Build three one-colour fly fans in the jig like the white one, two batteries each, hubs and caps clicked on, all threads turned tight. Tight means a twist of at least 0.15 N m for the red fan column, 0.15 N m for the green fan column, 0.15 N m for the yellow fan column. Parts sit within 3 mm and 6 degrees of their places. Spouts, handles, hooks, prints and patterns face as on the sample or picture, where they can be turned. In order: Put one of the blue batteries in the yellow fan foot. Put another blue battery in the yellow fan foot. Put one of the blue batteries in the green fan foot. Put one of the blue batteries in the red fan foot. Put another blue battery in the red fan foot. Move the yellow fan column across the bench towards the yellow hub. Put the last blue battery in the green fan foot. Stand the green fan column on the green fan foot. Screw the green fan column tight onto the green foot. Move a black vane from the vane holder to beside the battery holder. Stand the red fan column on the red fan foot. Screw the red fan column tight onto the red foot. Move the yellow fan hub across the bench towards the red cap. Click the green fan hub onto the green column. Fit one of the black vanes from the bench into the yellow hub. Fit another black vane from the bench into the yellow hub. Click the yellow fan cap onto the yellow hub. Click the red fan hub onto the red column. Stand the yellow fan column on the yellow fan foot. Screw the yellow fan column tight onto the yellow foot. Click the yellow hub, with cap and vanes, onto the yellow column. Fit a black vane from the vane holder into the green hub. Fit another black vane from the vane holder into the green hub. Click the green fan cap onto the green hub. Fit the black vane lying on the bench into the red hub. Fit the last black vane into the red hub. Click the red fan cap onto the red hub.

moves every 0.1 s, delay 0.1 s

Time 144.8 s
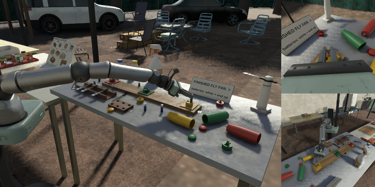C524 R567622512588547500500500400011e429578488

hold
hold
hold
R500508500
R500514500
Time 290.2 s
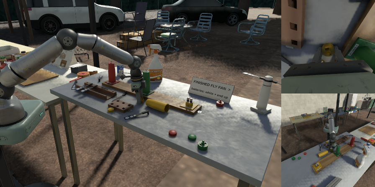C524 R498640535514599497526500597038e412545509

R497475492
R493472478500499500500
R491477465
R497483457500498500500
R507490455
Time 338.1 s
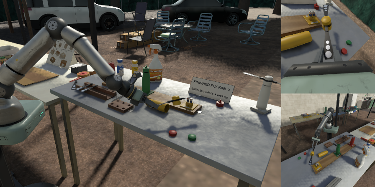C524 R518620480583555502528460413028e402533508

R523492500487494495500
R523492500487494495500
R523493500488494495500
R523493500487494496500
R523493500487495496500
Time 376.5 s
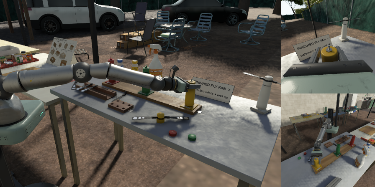C524 R572606517593516533533500406050e429581493

R480499496
R486499493
R495499490
R506500491
R515501498
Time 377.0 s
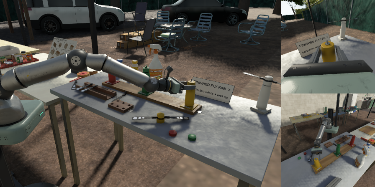C524 R566606513593516533533500406050e426567494

R519501504
R521501504
R515500506
R504500510
R494500509
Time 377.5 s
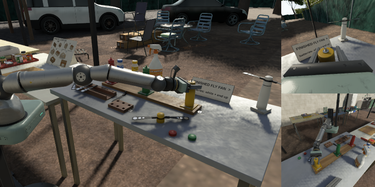C524 R574606516593516533533500406050e430584491

R486499503
R481500496
R479500495e490464508
R486499493
R496499490
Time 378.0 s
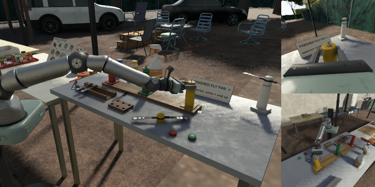C524 R566606515593516533533500406050e426568494

R506500491
R514501498
R519501504
R521501504
R515501506
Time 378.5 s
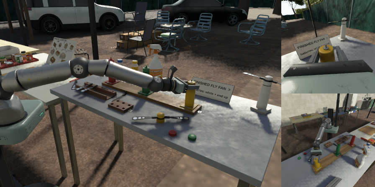C524 R571606515593516534534500406050e428575491

R504500510
R494500509
R486499503
R481500496
R480500495
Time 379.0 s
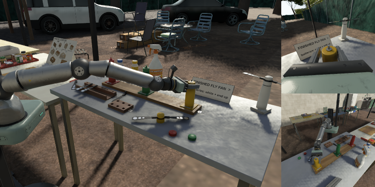C524 R570606516593516533533500406050e428576492

R486499493
R495499489
R506500491
R515501498
R519501504
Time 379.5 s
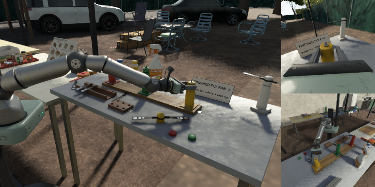C524 R567606513593516533534500406050e426568491

R520501504
R515501506
R505500510
R494500508
R486499502
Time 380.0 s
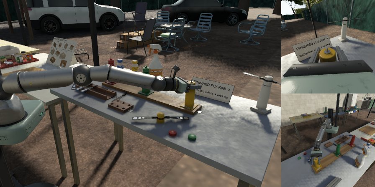C524 R574606517593516533533500406050e430584490

R482500496
R480499495
R485499492
R495499489
R507501491
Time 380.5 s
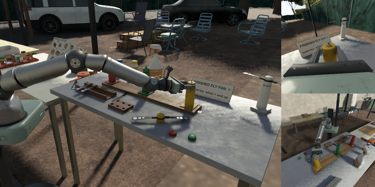C524 R565606514593515533533500406050e426566490

R515501499
R519501504
R520501504
R515500505
R505500509
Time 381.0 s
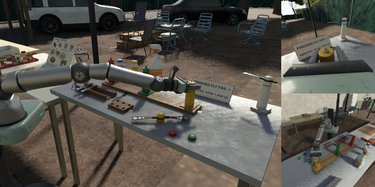C524 R573606515593516533534500406050e429580489

R495500509
R486499504
R482500496
R480500495
R484500493
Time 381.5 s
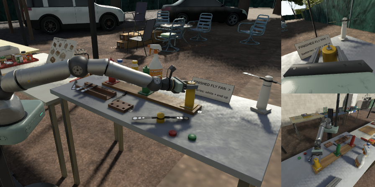C524 R568606516593516533533500406050e428572488

R494500489
R506500490
R515501497
R518501503
R520501503
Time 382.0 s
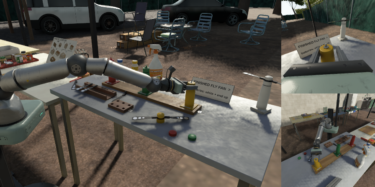C524 R569606514593516534534500406050e427570486

R517500504
R508500508
R498500510
R488499505e496469500
R483500497
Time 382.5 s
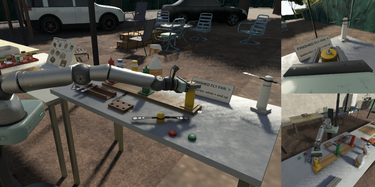C524 R573606517593516533533500406051e430582488

R480500494
R483500493
R492500490
R500500488
R503500491
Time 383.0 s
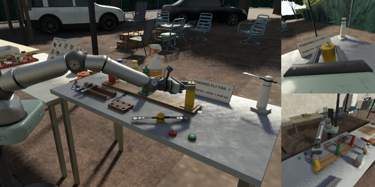C524 R566606513593516533533500406050e426566487

hold
hold
R509500500
R517500503
R521501504
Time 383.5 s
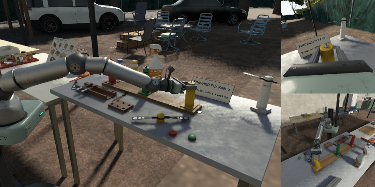C524 R568606513593516534534500406050e427569486

R520501503
R513500505
R505500509
R495500508
R486499503
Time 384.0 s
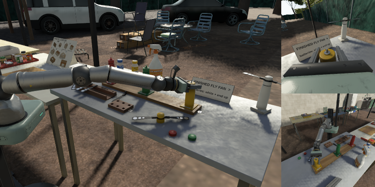C524 R574606517593516533534500406050e430584488

R482500496
R480500494
R484500493
R491500493
R502500495
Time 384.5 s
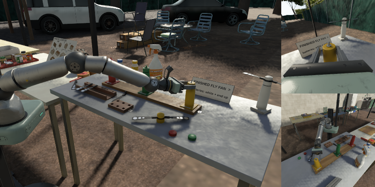C524 R565606514593515533533500406050e426567485

R512501500
R513500503
R507501502
hold
hold
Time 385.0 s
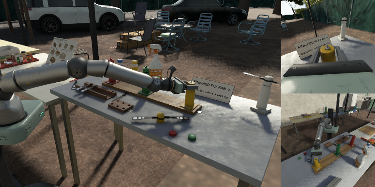C524 R569606514593516533533500406050e428573484

hold
R500499501500495500500e501505497
R500499501500491500500e503511493
R500501500500494500500
R499501501500498500500
hold
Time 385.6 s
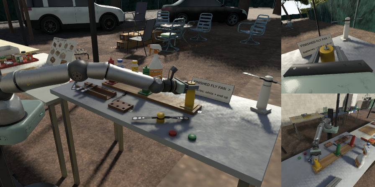C524 R569606514590516540541500409050e429575482

hold
R500500500500500500460
R500500500500500500460
R500500500500500500460
R501500499500500500490
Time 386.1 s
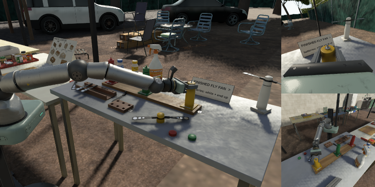C524 R569606515590516541541500409040e429575482

R501500499500501500490
R501499498500505500490
R501499498500509500500
R502500497500513500500
R503500497500514501500
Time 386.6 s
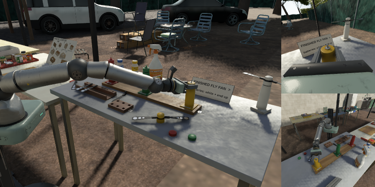C524 R569606515591515538539499408040e428573482

R503500497501511501500
R503500497500508501500
hold
hold
hold
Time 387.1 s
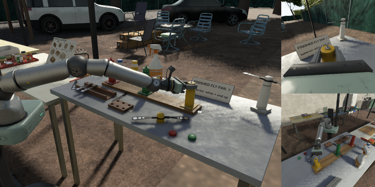C524 R569606515594515531531500405040e428571485

hold
R502500498499506501519
hold
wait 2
R497494497501501500500
R488483496501498500500
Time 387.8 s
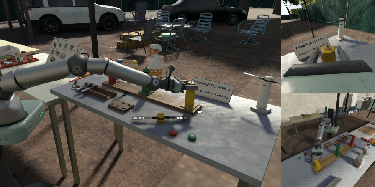C524 R569606514595516527527500404059e427571488

R480479491500496501500
R474485487498493503500
R472498483496489506500
R471509480495487507500
R471517478494486508500
